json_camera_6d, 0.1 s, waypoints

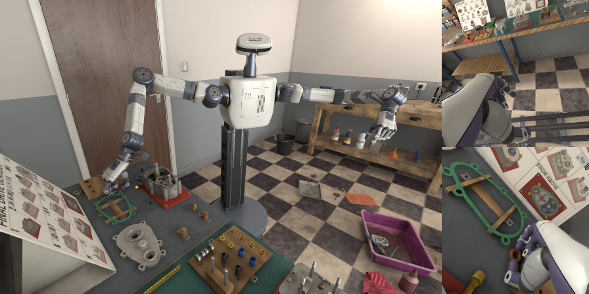R -428 188 868, -7 89 45, -58 33 -75, 9, tips 17 29 106, 18 64 107, 6 44 72, -10 40 64, -21 39 57. L 679 -33 950, -30 82 48, 33 -38 86, 41, tips 15 -8 124, 15 -85 126, 7 -44 74, -10 -40 66, -22 -39 60. Base. Camera 1379, 1 -91 -41
{"right": {"position": [-0.428, 0.188, 0.868], "rotation": [0.814, 0.309, -0.492, -0.577, 0.332, -0.746], "gripper": 0.009, "thumb": [0.017, 0.029, 0.106], "index": [0.018, 0.064, 0.107], "middle": [0.006, 0.044, 0.072], "ring": [-0.010, 0.040, 0.064], "little": [-0.021, 0.039, 0.057]}, "left": {"position": [0.679, -0.033, 0.950], "rotation": [-0.893, -0.420, 0.160, 0.333, -0.378, 0.864], "gripper": 0.041, "thumb": [0.015, -0.008, 0.124], "index": [0.015, -0.085, 0.126], "middle": [0.007, -0.044, 0.074], "ring": [-0.010, -0.040, 0.066], "little": [-0.022, -0.039, 0.060]}, "base": [0.000, 0.000, 0.000]}

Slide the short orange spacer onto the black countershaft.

{"right": {"position": [-0.422, 0.170, 0.860], "rotation": [0.812, 0.307, -0.496, -0.579, 0.326, -0.747], "gripper": 0.000, "thumb": [0.017, 0.031, 0.105], "index": [0.018, 0.061, 0.106], "middle": [0.006, 0.044, 0.069], "ring": [-0.010, 0.040, 0.061], "little": [-0.020, 0.039, 0.055]}, "left": {"position": [0.679, -0.034, 0.950], "rotation": [-0.897, -0.417, 0.148, 0.323, -0.388, 0.863], "gripper": 0.041, "thumb": [0.015, -0.009, 0.124], "index": [0.015, -0.085, 0.126], "middle": [0.007, -0.044, 0.075], "ring": [-0.010, -0.040, 0.066], "little": [-0.021, -0.039, 0.060]}, "base": [0.000, 0.001, 0.000]}
